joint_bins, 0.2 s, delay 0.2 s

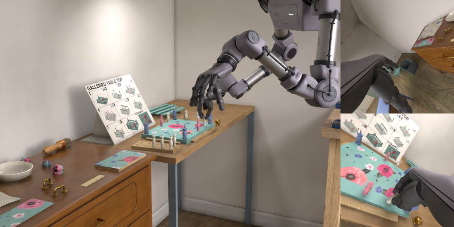R joints -38 28 96 -26 -42 89, 238 -504 77, 5 -6 -100, 64 -76 8, 7, tips 14 36 124, 22 59 125, 5 59 125, -12 43 56, -28 40 51. L joints 0 8 130 155 87 -164, 466 288 316, 12 34 -93, -88 -40 -26, 96, tips 15 12 123, 26 -105 124, 5 -106 125, -16 -106 122, -40 -102 103. Torso joints 667. Base. Camera 866 1571 604, -21 -95 -23, -98 22 -1

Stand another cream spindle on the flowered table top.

129 127 126 127 129 128 0 128 128 128 128 128 128 128 128 128 128 128 128 128 128 128 128 128 128 128 128 128 255 128 128 128 128 128 128 128 128 128 128 128 128 128 128 128 128 128 128 128
